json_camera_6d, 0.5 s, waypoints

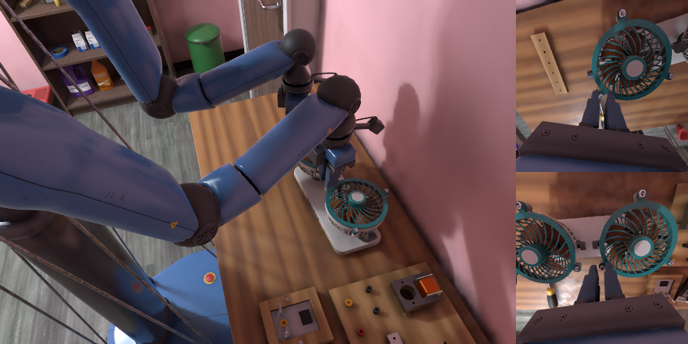R 157 13 774, 8 64 76, 42 67 -61, 14. L 100 -110 882, 8 64 76, -15 77 -62, 14. Base. Camera 768, -8 -64 -76
{"right": {"position": [0.157, 0.013, 0.774], "rotation": [0.904, -0.369, 0.215, 0.419, 0.674, -0.608], "gripper": 0.014}, "left": {"position": [0.100, -0.110, 0.882], "rotation": [0.985, 0.064, -0.158, -0.150, 0.766, -0.625], "gripper": 0.014}, "base": [0.000, 0.000, 0.000]}

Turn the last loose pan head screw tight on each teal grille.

{"right": {"position": [0.158, 0.019, 0.779], "rotation": [0.905, -0.368, 0.214, 0.418, 0.674, -0.609], "gripper": 0.014}, "left": {"position": [0.100, -0.106, 0.889], "rotation": [0.985, 0.066, -0.158, -0.151, 0.766, -0.624], "gripper": 0.014}, "base": [0.000, 0.000, 0.000]}
